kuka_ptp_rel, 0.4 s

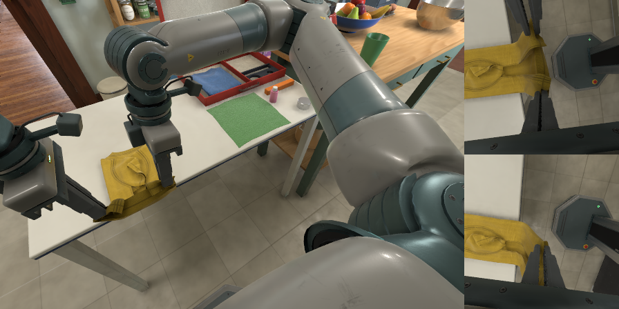R joints 97 31 -85 130 -79 86 10, 422 -64 158, -3 12 -99, -100 0 3, 9. L joints 100 33 -88 131 102 -83 7, 423 80 158, -3 -12 -99, -100 1 3, 2. Torso joints 627. Base. Camera 120 -43 549, 54 -36 -76, -55 -83 0

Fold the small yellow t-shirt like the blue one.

R: PTP_REL {A1 0.31, A2 -0.55, A3 1.34, A4 -11.28, A5 4.65, A6 3.69, A7 -9.76}
L: PTP_REL {A1 -0.12, A2 -1.39, A3 1.32, A4 -12.28, A5 5.23, A6 -4.18, A7 -11.31}
